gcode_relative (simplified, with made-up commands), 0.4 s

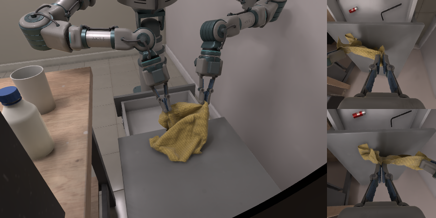R 552 -86 725, 41 16 -90, -5 99 16, 2. L 557 47 727, 35 -23 -91, 14 97 -19, 7. Camera 1078 -239 1139, -76 21 -61, 29 96 -3

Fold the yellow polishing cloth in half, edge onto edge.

T1 G91 G1 X-34.6 Y-17.3 Z62.6 A1.3 B2.3 C-0.5 S2.5
T2 G91 G1 X-34.0 Y-11.4 Z61.4 A-0.1 B0.8 C0.4 S6.2
